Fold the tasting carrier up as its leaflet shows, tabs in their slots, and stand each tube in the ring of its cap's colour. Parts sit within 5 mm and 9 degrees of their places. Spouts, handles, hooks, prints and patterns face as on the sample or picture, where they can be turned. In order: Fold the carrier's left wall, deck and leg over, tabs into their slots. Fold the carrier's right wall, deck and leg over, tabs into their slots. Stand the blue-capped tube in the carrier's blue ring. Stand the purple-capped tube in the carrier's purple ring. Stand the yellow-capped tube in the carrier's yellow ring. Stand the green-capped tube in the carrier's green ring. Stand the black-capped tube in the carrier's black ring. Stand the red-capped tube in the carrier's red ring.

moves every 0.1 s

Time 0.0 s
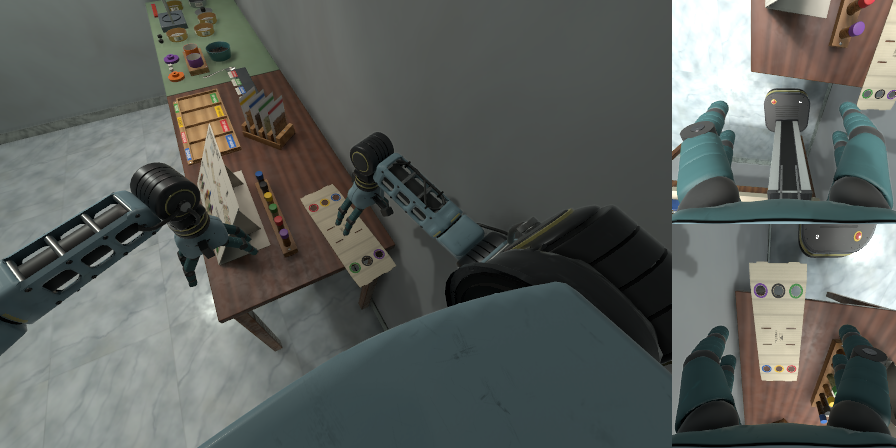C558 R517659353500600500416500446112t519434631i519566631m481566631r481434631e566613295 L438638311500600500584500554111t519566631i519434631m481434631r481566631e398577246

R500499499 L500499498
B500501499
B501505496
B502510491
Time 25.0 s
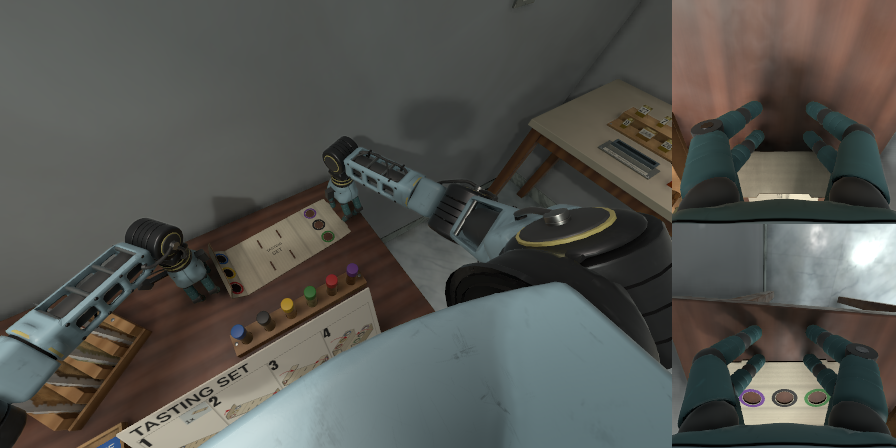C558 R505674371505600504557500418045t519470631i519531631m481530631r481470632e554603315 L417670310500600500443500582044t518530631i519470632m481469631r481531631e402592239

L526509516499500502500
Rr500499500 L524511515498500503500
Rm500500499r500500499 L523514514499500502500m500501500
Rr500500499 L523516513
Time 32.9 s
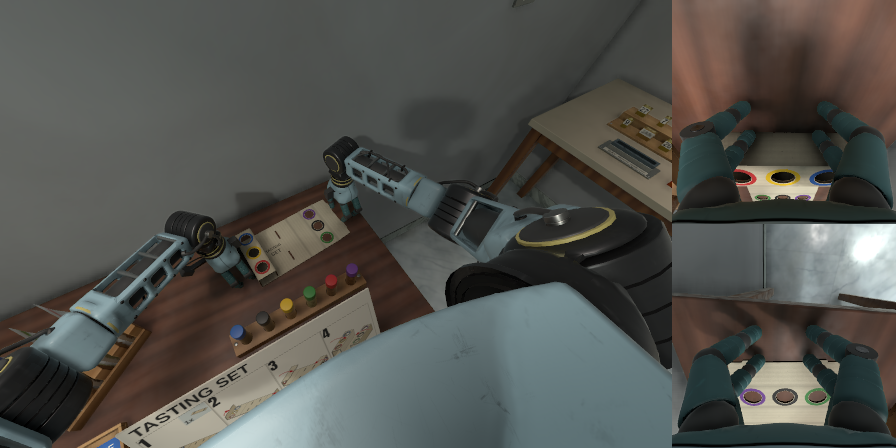C558 R504674370503600502557500418045t519470631i519531631m481530631r481469631e554603314 L435674322511599508443500582068t519542631i519457631m481459632r481542632e413595246

R490497491499500501500m500501500 Lr500501499
R489491491498500502500 Lm500499499
R488485491498500503500e498502498
R489482491498500503500m500502500
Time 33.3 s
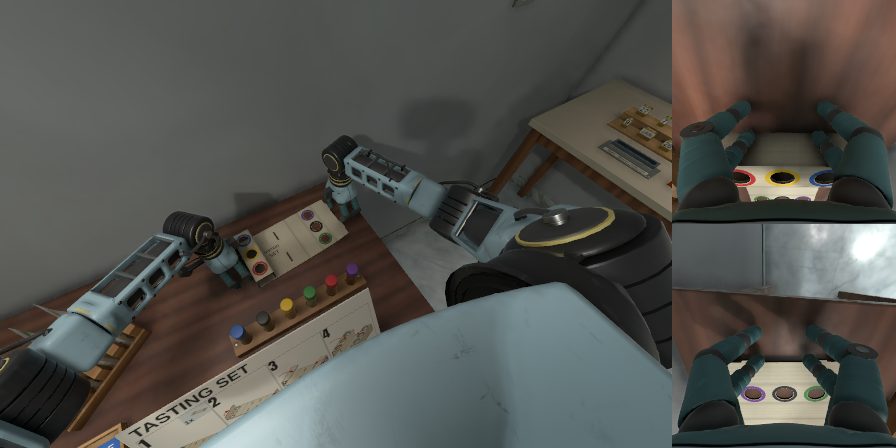C558 R503672369502600502557500418045t519470631i519531631m481529631r481469631e554603314 L433674321510599507443500582068t519542631i519457631m481458631r481541631e412595246

R490483492498500503500
R491486493
R489488492m500503501 L508499503
R489489492 Lm500499501
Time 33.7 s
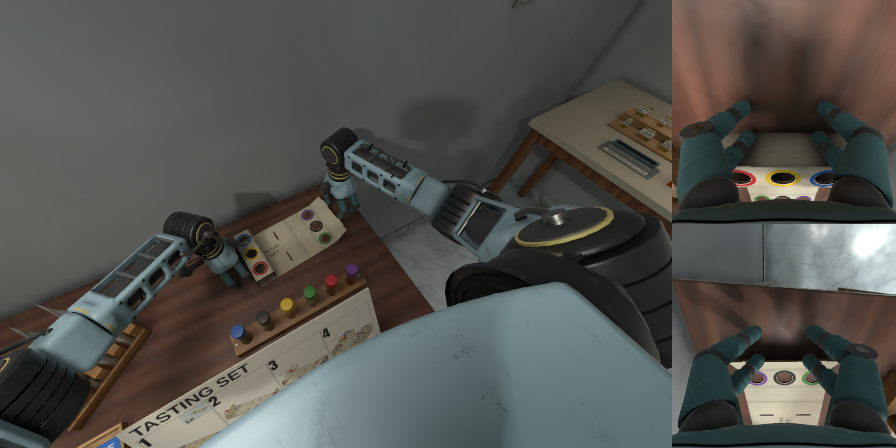C558 R501667368501600501557500418045t519470631i519531631m481530631r481469631e555603314 L434674321510599507443500582068t519542631i519457631m481458630r481542631e413595246

R501494499
R515502509m500503501
R522514514 Lr500502501
R521521513m500501500r500501500 Lr500501500
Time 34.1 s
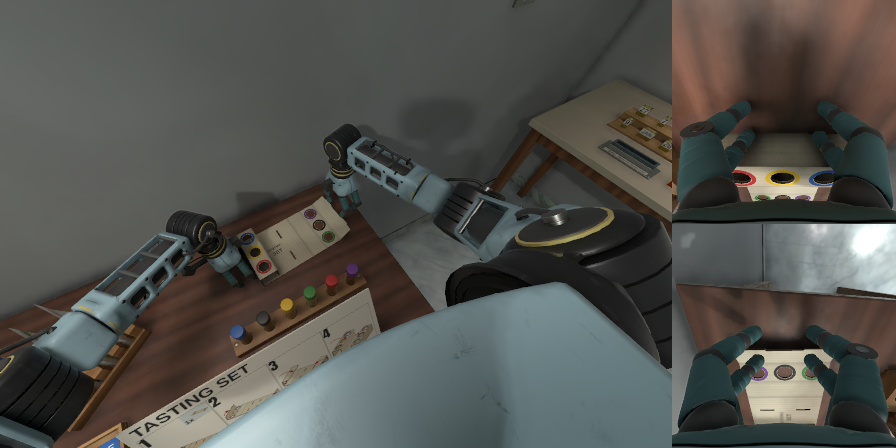C558 R503667370500600500557500418045t519469631i519531631m481532632r481469631e556602314 L435674322511599508443500582068t519542631i519457631m481457631r481542631e413595246

R509520504m500499500r500501500
R497514496 Lr500499500
R489502491 Lm500501500
R487493490
